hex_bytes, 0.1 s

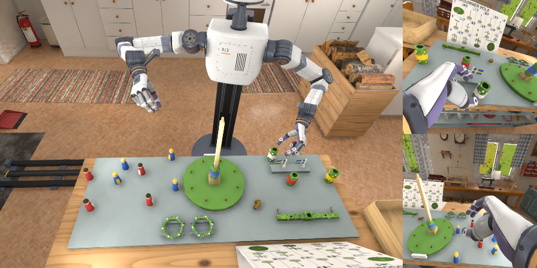R -152 577 691, 54 74 -39, -19 -35 -92, 36, tips 15 21 125, 23 72 126, 6 73 126, -10 40 66, -21 39 60. L 417 807 692, -75 60 -26, -32 0 95, 51, tips 15 -14 125, 24 -79 126, 6 -80 126, -10 -40 66, -22 -39 60. Base. Camera 891, 3 72 69, 100 -4 0

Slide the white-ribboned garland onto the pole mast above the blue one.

800800800800800800A0180080080080080080080080080080080080080080080080080080080080080078C800800800800800800800800800800800800800800800800800800
